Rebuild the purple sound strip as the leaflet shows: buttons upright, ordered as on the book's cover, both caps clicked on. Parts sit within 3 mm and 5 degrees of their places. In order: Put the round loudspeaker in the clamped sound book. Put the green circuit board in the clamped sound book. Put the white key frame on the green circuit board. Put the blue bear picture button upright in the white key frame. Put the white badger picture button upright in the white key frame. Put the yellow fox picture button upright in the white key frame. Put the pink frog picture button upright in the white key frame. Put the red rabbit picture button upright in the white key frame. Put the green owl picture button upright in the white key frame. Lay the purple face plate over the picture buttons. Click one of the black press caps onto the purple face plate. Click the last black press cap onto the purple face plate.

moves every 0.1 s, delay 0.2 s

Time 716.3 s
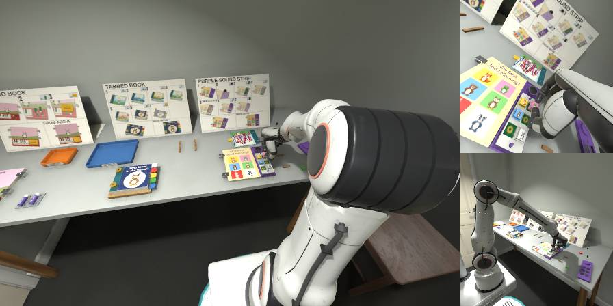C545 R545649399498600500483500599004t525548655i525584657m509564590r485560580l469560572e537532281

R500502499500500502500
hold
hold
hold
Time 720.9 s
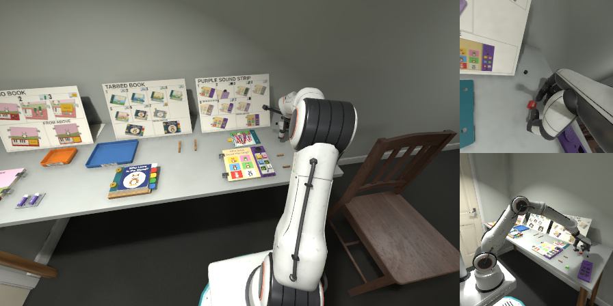C545 R576653442499600500553501585011t524544654i525589656m509562605r486557594l470556584e545548318

R500499500
R502500503
R503501507500501499500
R503504505
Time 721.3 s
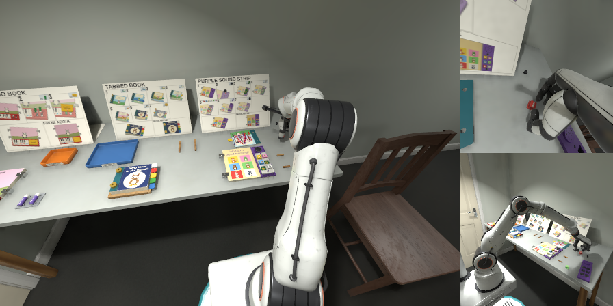C545 R576653442500600500553500585011t524544654i525589656m509562605r486557594l470556584e544548318

R501507501500500500500
R500507499
R500506499
R500504499
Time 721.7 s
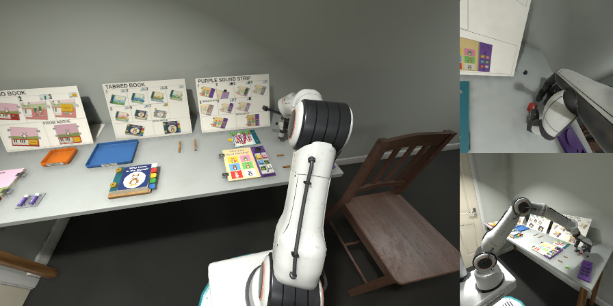C545 R577655444500600500554500584011t524544654i525589656m509562605r486557594l470556584e545550320

hold
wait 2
Rt500505500i500495500
hold
hold
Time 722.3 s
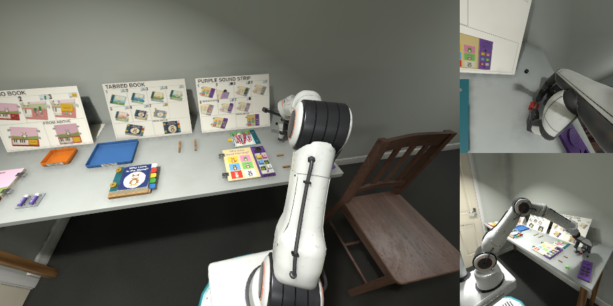C545 R577657444500600500554500584011t524544654i525589656m509562605r486557594l470556584e545551321

Rt500503500i501495500
Rt500499500i500499500
Rt500501498i500497498m500500498r500500498l500500498
Rm500500496r500500496l500500496
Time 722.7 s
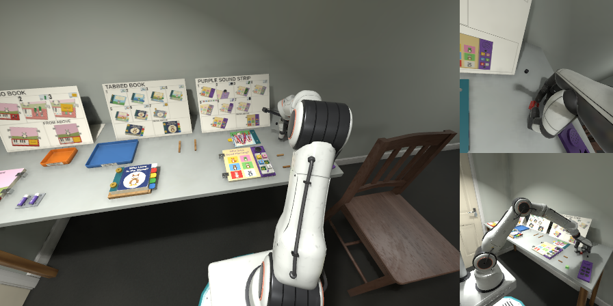C545 R577657444500600500554500584004t524548655i525584657m509562605r486557594l470556584e545551321

Rt501504499i501496499m500499495r500500496
Rm500500495r500500496l501501497
Ri501496499m500500496r500501496l501501497
Rt500505498i500495498m500500496r500501496l501501497
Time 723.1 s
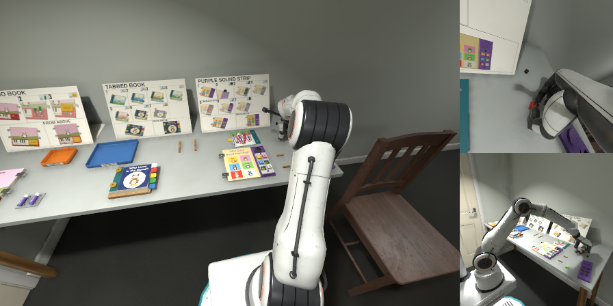C545 R577657444500600500554500584004t524548654i525584656m509562601r486557590l470556581e545551321

Rt500506498m500500496r500501496l500501497
Ri501494497m500500496r500501496l500501497
R500494499t501507497i501493497m500501496l500501497
R499485499500499500500t501508497m500501497r500501497l500501497
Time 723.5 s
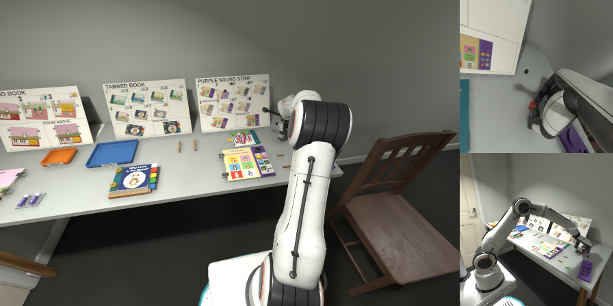C545 R577656444500600500554500584004t524548654i525583657m509562595r486558585l470558577e545551321

R495473492501496500500i501492497m500501497r499501497
R488464479500492500500
R481466465500488500500m500501498r499502498l500501499
R475476456500486500500
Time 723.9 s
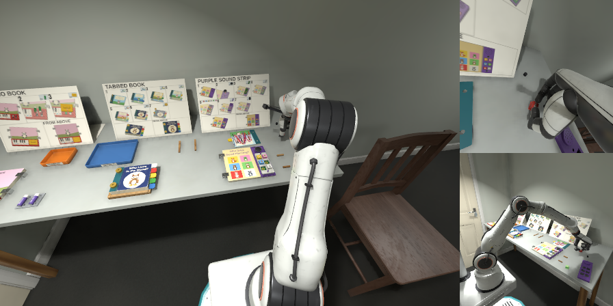C545 R576649442501600500550499587004t524548655i525583657m509563591r486559581l469559573e544548317

R474488455499486500500
R476495458499486501500
R479499463499487502500
R481499466499488501500
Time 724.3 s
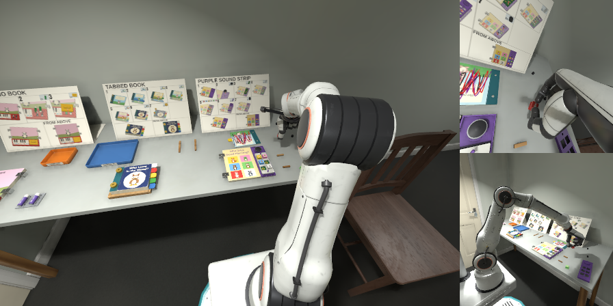C545 R567640427502600501534498594004t524548655i525583657m509564590r485561580l468560572e541538299

R482499468498489501500
R482500469498489501500
R482500468499489501500
R481500468499489502500
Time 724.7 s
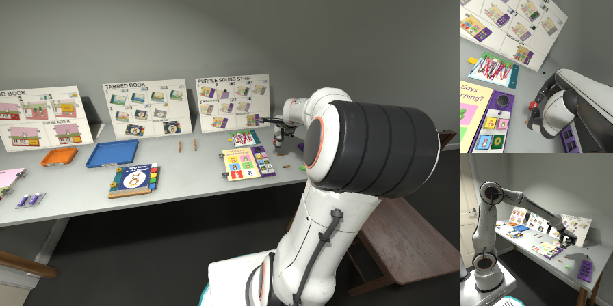C545 R558640410502600501515499599004t524548655i525583657m509564590r485561580l468560572e538533286

R480501465499488502500
R479503463499488501500
R478508461499489501500
R477515461498489501500
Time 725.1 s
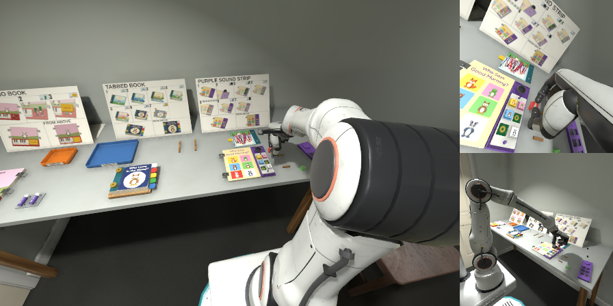C545 R550640398501600501500499600004t524548655i525583657m509564590r485561580l468560572e535531274

R482520468498491501500
R490522483499495501500
R497517495
R500510499
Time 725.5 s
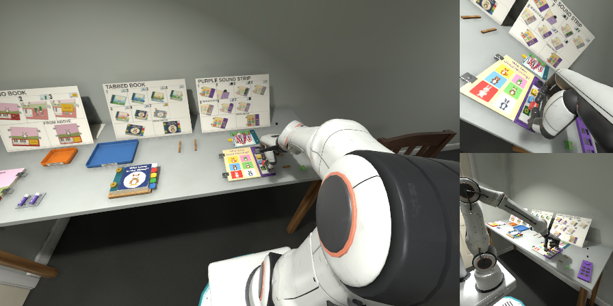C544 R541647382502600501484499599004t524548655i525583657m509564589r485561580l468560572e533531263

hold
hold
hold
R501501498499500504500
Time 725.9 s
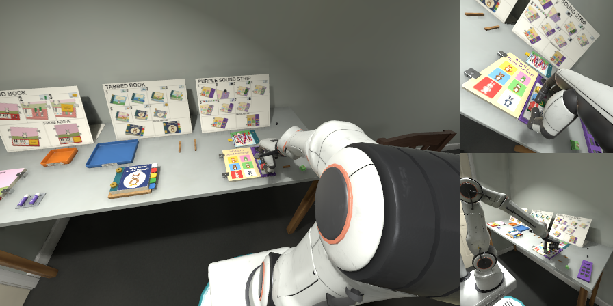C545 R541651382501600501483500599004t524548655i525583657m509564589r485561580l468560572e533531265

R502501498499501506500
R502500499500501505500
hold
R500500499
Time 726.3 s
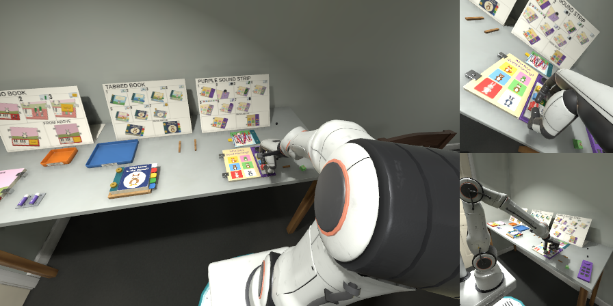C545 R541651381495600500484500599004t524548655i525583657m509564589r485561580l468560572e534531266

hold
hold
R500500500499500499500
R500501500
R500503500
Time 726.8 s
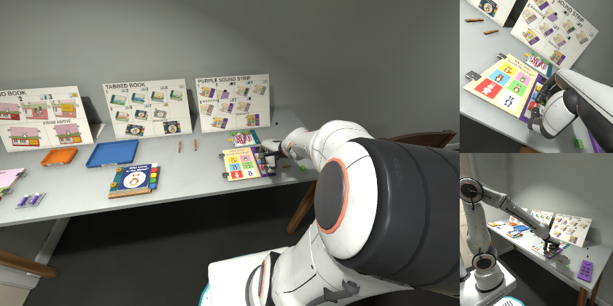C545 R541651381494600500484499599004t524548655i525583657m509564589r485561580l468560572e534531266

R500504500
R500503499
hold
hold
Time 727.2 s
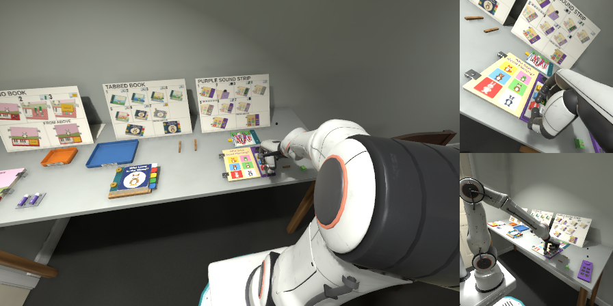C545 R541652381495600499484500599005t524548655i525583657m509564589r485561580l468560572e534531267

hold
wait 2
Rt501507498i501494497
Rt500502499i500498499
Rt500499500i500501500
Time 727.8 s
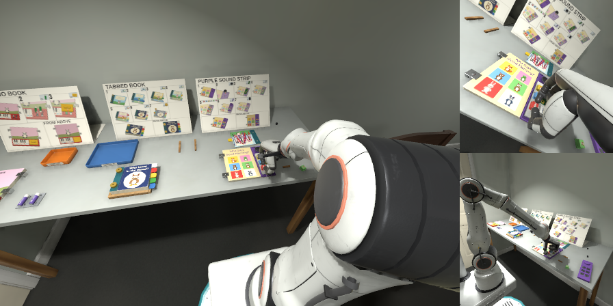C545 R541652381495600499484500599005t524548655i525583657m509564589r485561580l468560572e534531267

hold
Rt500498500i500503500
hold
Rt500499500
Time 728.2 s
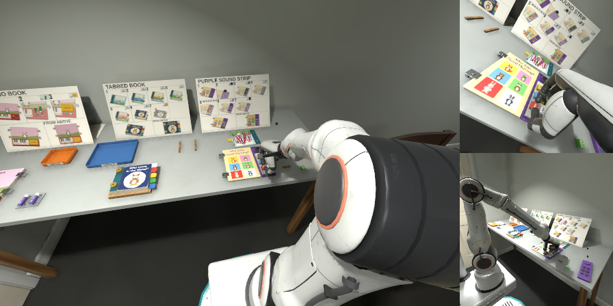C545 R541652381495600499484500599005t524547655i525583656m509564589r485561580l468560572e534531267

Ri499502501
Ri499502501
hold
Rr501500500l499500500
hold
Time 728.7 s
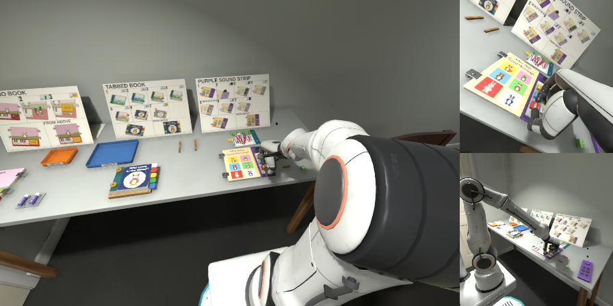C545 R541652381495600499484500599008t524546655i525585656m509564589r485561580l468560572e534531267

Ri499502502
R500499500500501500500t500499500i499504502
R501491500500502500500t500498500i499507501m500499506r499499502l501500502
R502482500500503500500i499507500m500499508r499497509l502497505
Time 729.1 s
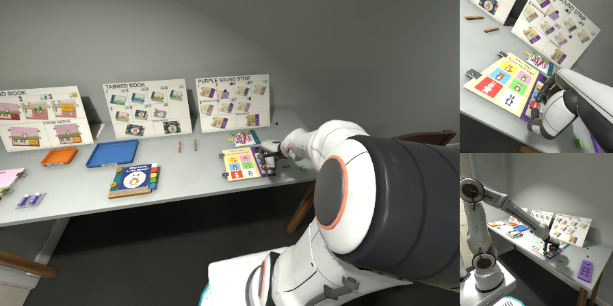C545 R541652381495600499484500599008t524546655i525585657m509564589r486561580l467560572e534531267

R508479501500506499500i500502499m499500508r499499507l502497509
R513483500500510499500i500499499m499500508r500499504l501498505
R517489500500512500500i500498500m500499507r500500503
R518493500500512500500i500498500m500500503l501500502
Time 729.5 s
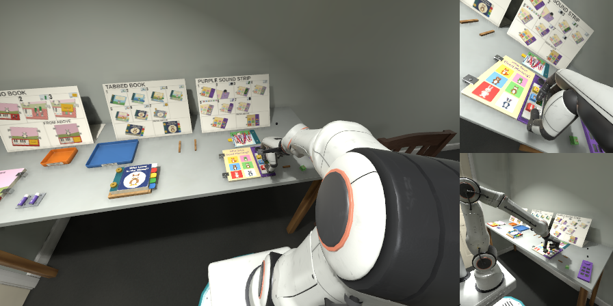C545 R542647381495600500490500599013t524544655i524592657m509563597r485558587l469557578e533531263

R517495500499512499500m500500503r500500503
R516497500499511499500r500500503l501500502
R514498500500511498500r500500503l500500502
R513499500500511498500m500500501r500499502
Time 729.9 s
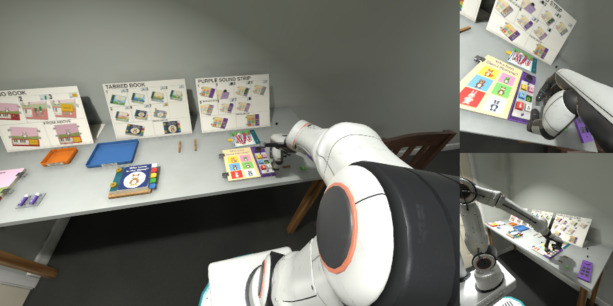C545 R550643381495600500508500600012t524543655i524590657m509562603r486558590l469556582e532531260

R512498500500510499500r500499502l500499502
R513498500500509499500l501499501
R512499500500509499500
R512500500499510499500
